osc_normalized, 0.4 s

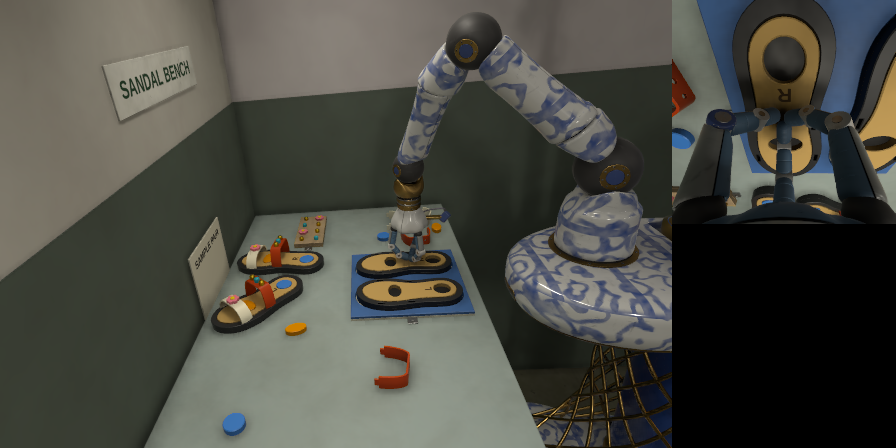R 404 -207 36, 0 -1 -100, 52 85 -1, 4, tips 0 -14 140, 8 5 139, -7 4 138. Base. Camera 504 787 638, 8 -89 -44, -100 -4 -9

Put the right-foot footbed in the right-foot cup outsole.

[0.000, -0.004, 0.017, 0.000, 0.000, 0.000, 0.42, 0.000, -0.093, 0.034, 0.110, 0.060, 0.054, -0.109, 0.066, 0.051, 0.000, 0.000, 0.000]
